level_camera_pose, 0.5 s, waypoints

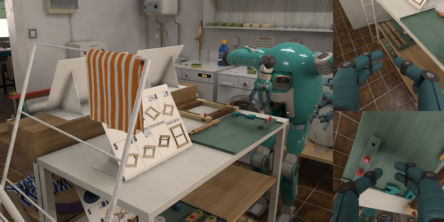R 470 465 1642, -14 99 2, -98 -14 16, 21, tips 0 -19 145, 12 19 146, -12 19 146. L 647 425 1344, -76 59 -28, -34 1 94, 20, tips 0 19 145, 12 -18 146, -12 -18 146. Base. Camera 577, 0 29 96, 100 0 0
R618616660486599502402486516021t500500500i500500500m500500500 L662606586424559472466501594020t500500500i500500500m500500500 B500500500

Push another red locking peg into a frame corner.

R630624656486599505404485525021 Li500501500
